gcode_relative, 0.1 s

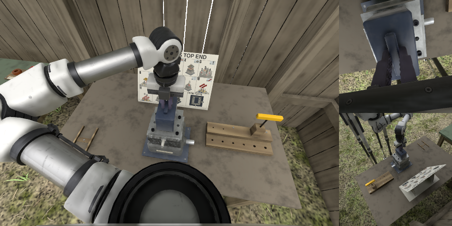R 578 10 281, 0 0 -100, -15 -99 0, 13. Base. Head 0 54. Camera 243 0 694, 59 0 -81, 0 -100 0

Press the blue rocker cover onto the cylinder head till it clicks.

G91 G1 X0.0 Y0.0 Z0.0 A0.0 B0.0 C0.0 S30.1
